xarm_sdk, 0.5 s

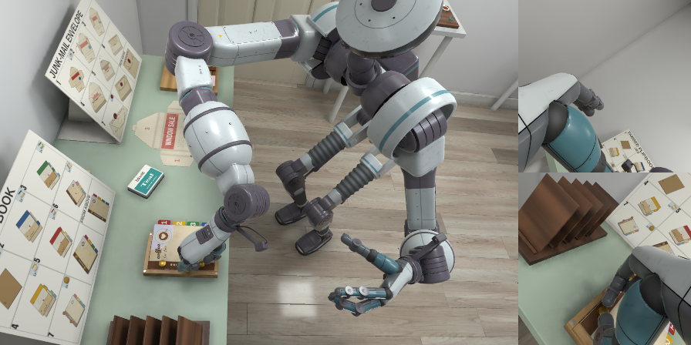R 752 197 833, 0 0 -100, 99 -13 0, 3, tips 23 38 133, 27 70 136, 9 54 85. L 515 418 1033, 65 -76 8, -75 -65 -13, 119, tips 21 13 152, 30 -130 154, 6 -130 154. Base. Camera 928 509 1773, -41 -42 -81, -84 52 15
right.set_servo_cartesian([752.4, 196.8, 832.8, 179.7, -0.1, 82.3])
right.set_gripper_position(23)
right.move_thumb(23.2, 38.3, 133.2)
right.move_index(27.1, 69.7, 135.6)
right.move_middle(9.1, 54.3, 85.3)
left.set_servo_cartesian([515.3, 418.2, 1032.9, -59.8, -81.0, -169.5])
left.set_gripper_position(850)
left.move_thumb(21.4, 13.5, 151.9)
left.move_index(29.9, -129.6, 153.6)
left.move_middle(5.8, -130.1, 154.5)
base.move(0.0, 0.0, 0.0)

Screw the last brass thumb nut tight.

right.set_servo_cartesian([750.3, 196.2, 832.0, 179.6, 0.2, 61.1])
right.set_gripper_position(0)
right.move_thumb(25.3, 48.3, 129.2)
right.move_index(29.1, 60.2, 131.1)
right.move_middle(9.1, 54.4, 82.9)
left.set_servo_cartesian([515.4, 418.4, 1032.8, -59.7, -81.0, -169.6])
base.move(0.0, -0.1, 0.0)
